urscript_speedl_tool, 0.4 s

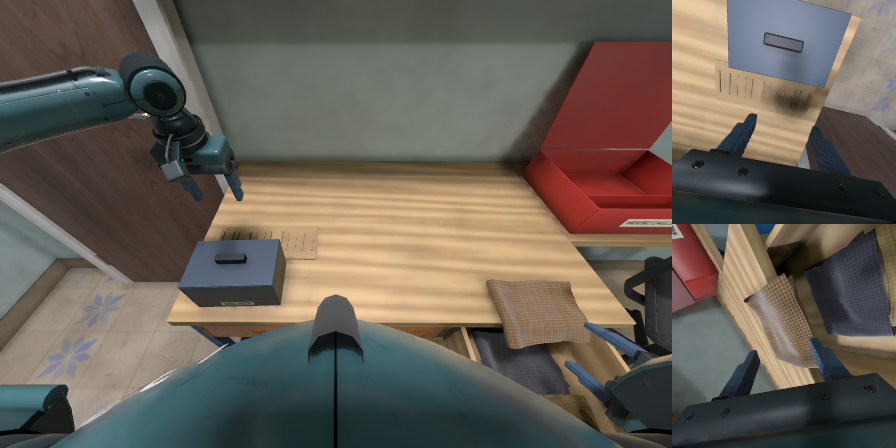R 435 456 108, 3 59 81, -21 79 -57, 70. L -239 322 363, 0 99 10, -100 0 0, 73. Base. Head 0 49. Camera 1296, 0 75 66, 100 0 0

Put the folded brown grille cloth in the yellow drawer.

speedl(in_tool([0.011, 0.049, -0.003, 0.36, -0.12, -0.39]), a=5) # right
rq_move(99) # right
speedl(in_tool([0.000, 0.000, 0.000, 0.00, 0.00, 0.00]), a=5) # left
rq_move(85) # left
set_base([0.000, 0.000, 0.000])
set_head([0.00, 0.00])
